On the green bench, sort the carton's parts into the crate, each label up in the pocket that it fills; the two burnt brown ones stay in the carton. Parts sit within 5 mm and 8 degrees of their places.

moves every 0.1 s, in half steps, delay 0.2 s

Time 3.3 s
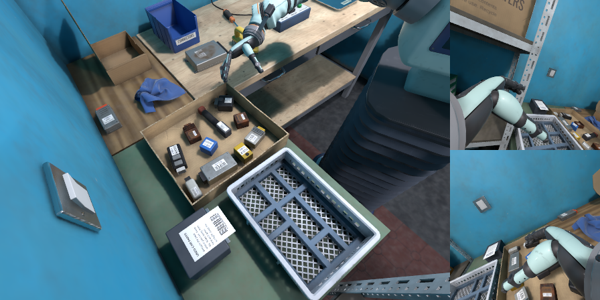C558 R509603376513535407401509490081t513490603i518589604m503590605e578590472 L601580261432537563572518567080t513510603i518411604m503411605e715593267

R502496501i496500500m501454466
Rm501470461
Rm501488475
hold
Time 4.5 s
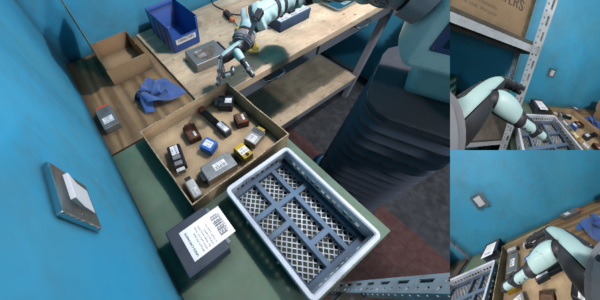C558 R501605373518538409402512486060t513489603i513588604m505537563e571593468 L601580261432537563572518567080t513510603i518411604m503411605e715593267

R420464455508480498500e406500424
R434452462506482501500e420488430
R452450472502486504500e440484444
R472458484501490503500e461484463
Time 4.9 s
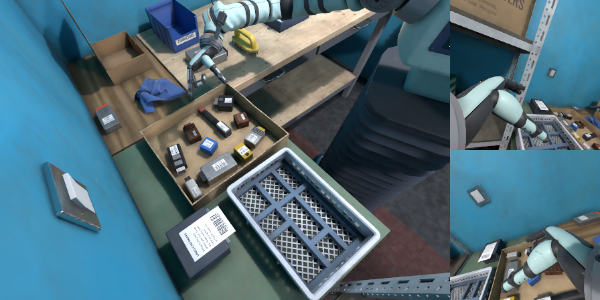C558 R482602363532542415405516472060t513489603i513588604m505537563e550597452 L600580261432537563572518567080t513510603i518411604m503411605e715593267

R490476494
hold
R502496501499500502500
hold
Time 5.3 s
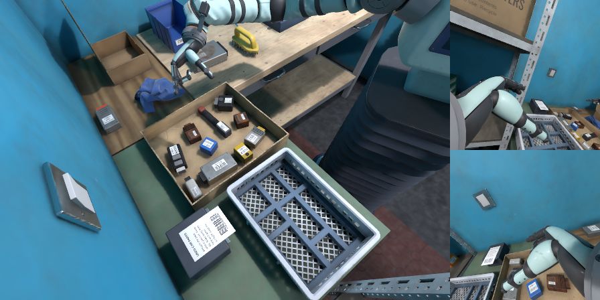C558 R476595360537544418407515466060t513489603i513588604m505537563e541593444 L601580261432537563572518567080t513510603i518411604m503411605e715593267

R503496499
hold
hold
R506494501
R507492500
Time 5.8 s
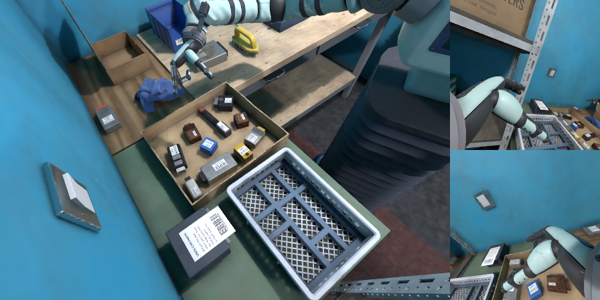C558 R476595359537543418407515466060t513489603i513588604m505537563e541594443 L601580261432537563572518567080t513510603i518411604m503411605e715593267

hold
hold
hold
R496498502501500503500
R474506508504504509500e494512483
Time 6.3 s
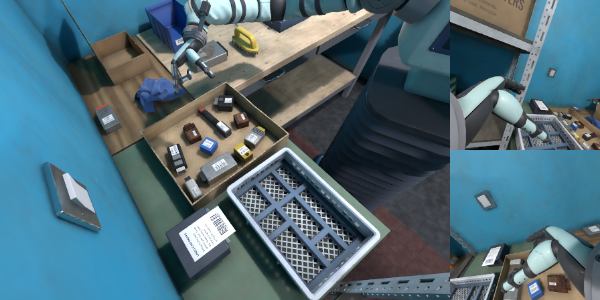C558 R477595359537543418407514466060t513489603i513588604m505537563e541593444 L601580261432537563572518567080t513510603i518411604m503411605e715593267

R442522512509508519500e487526460
R415544515514510527500e479534437
R405570507522510527500e473536415
R416592490530504524500e471532399
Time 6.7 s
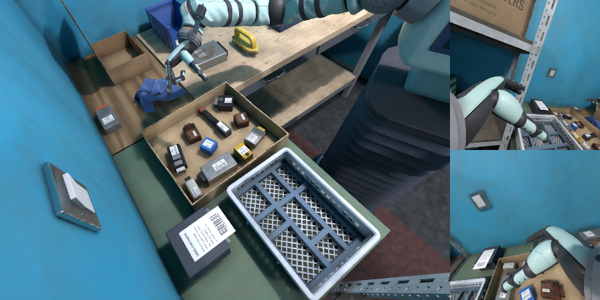C558 R470597361531549419405508469060t513489603i513588604m505537563e539596439 L601580261432537563572518567080t513510603i518411604m503411605e715593267

R441598470534498517500e473522396
R468588456531492511500e479512405
R490566457526490506500e486504425
R502536473517492503500e493500457
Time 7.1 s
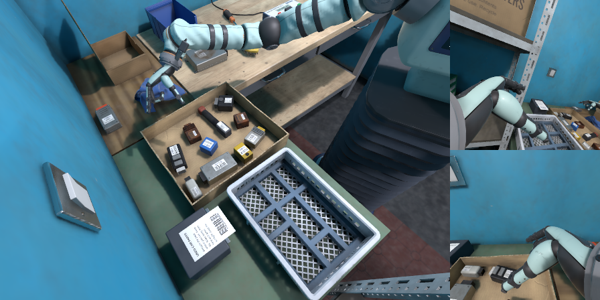C558 R451617359521568429405499470060t513489603i513588604m505537563e533603418 L600580261432537563572518567080t513510603i518411604m503411605e715593267

R503510490e497498482
hold
hold
hold
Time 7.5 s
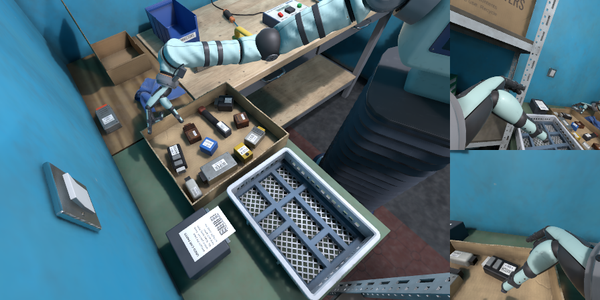C558 R449628353523576440407500464060t513489603i513588604m505537563e531603408 L601580260432537563572518567080t513510603i518411604m503411605e715593267

hold
R503496499i500499500
R505500496t500506501i500494501
R508506491t500511501i500489501
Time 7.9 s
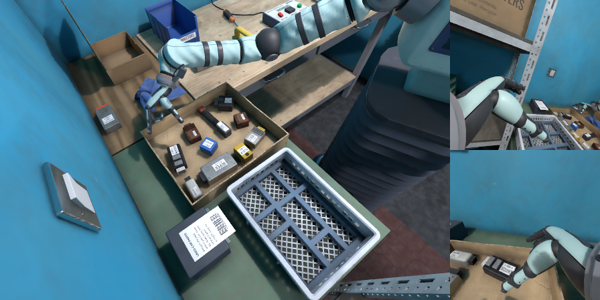C558 R449628353523576440406500465060t513489603i513588604m505537563e531603407 L601580261432537563572518567080t513510603i518411604m503411605e715593267

R508510486t500512501i500489500
R507514483t500506501i500496500
R508516482t500518500i500488500m500500498
R509516480t500504500i500501499m500500499
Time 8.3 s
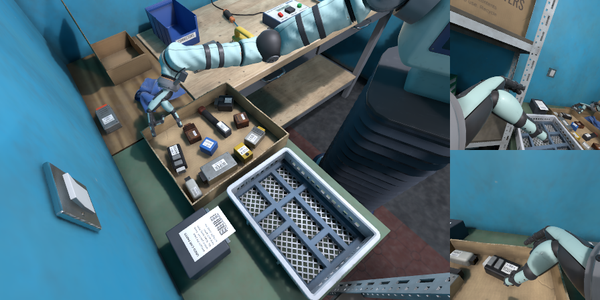C558 R450630351523576440406500465045t513499605i513576606m505537563e532604407 L601580261432537563572518567080t513510603i518411604m503411605e715593267

R509518480502500501500i500500499
R510520478t500503499i500499499
R510520478t500498500i500501500m500500501
R509520480t500498500
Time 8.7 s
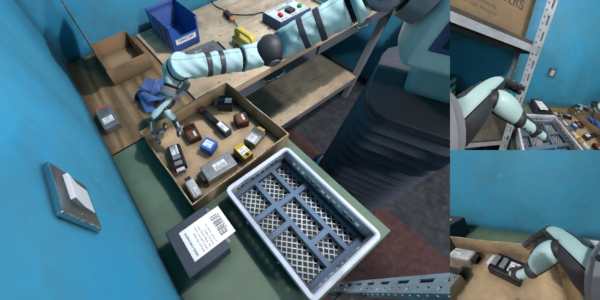C558 R451634347523577440406500465034t513507605i513572606m505537562e533606404 L601580261432537563572518567080t513510603i518411604m503411605e715593267

R511522481
R509520484499500502500
R507518488
R506520490
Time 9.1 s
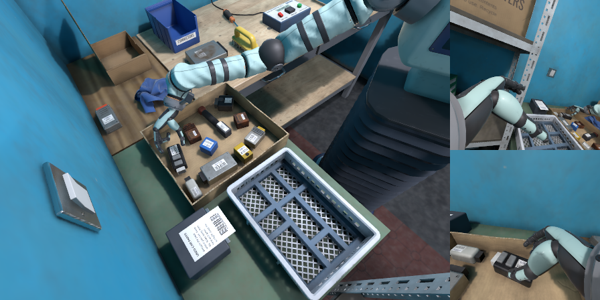C558 R453640342523577440406500465036t513506605i513573606m505537562e534608401 L601580261432537563572518567080t513510603i518411604m503411605e715593267

R506518494
R504514498
R503512499
R503510499
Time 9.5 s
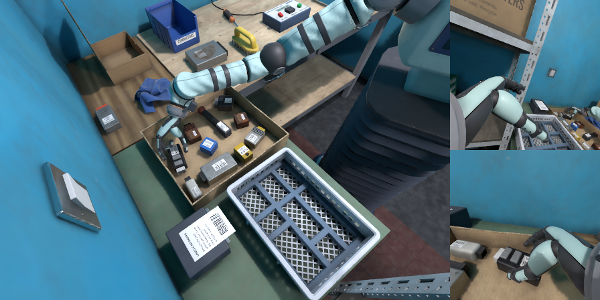C558 R454645340523577440407500465037t513505605i513573606m505537563e535609399 L601580261432537563572518567080t513510603i518411604m503411605e715593267

R503506499
hold
hold
hold
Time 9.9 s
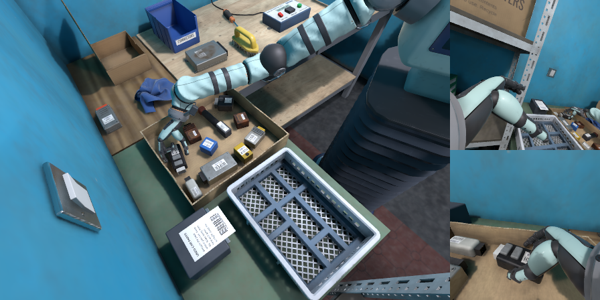C558 R454648339522577440407500464037t513505605i513573606m505537563e535609397 L601580261432537563572518567080t513510603i518411604m503411605e715593267

hold
hold
R502496504
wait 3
Rt500504500i500496500
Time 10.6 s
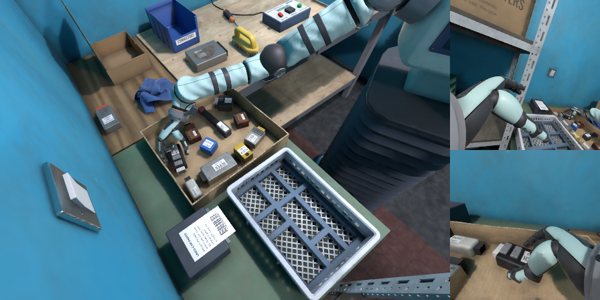C558 R454648339522577440406500465037t513505605i513573606m505537563e535609398 L601580261432537563572518567080t513510603i518411604m503411605e715593267

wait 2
Rt500503500i500496500
Rt500503500i500496500
Rt500503500i500495500
Rt500504500i500495500
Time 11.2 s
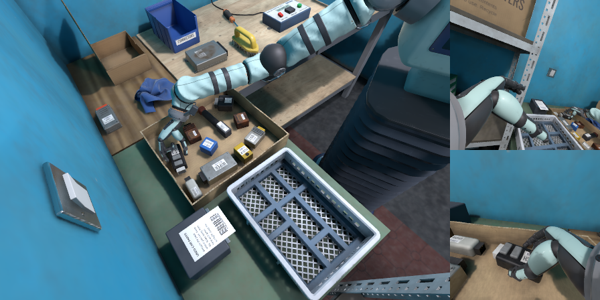C558 R454648339522577440406500465030t513509605i513568606m505537563e535609398 L601580261432537563572518567080t513510603i518411604m503411605e715593267

Rt500504500i500495500
Rt500503499i500496499
Rt501510499i501489498m500500498
Rt501517497i502483496m500500497
Rt501520497i502481496
R503482499t501521496i502480495m500500497
R503460499m500500497
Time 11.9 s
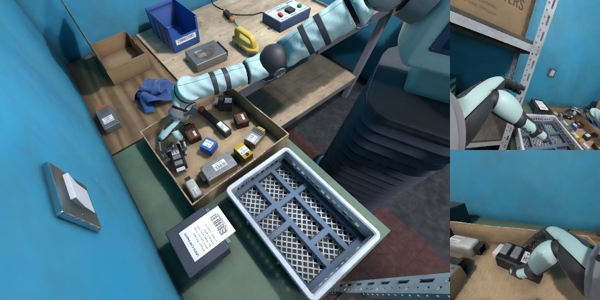C558 R454648339522577440406500465025t513512604i513563605m505537560e535609398 L601580261432537563572518567080t513510603i518411604m503411605e715593267

R507436500
R513414498m500500497
R531412486500498500500
R559428467500494500500
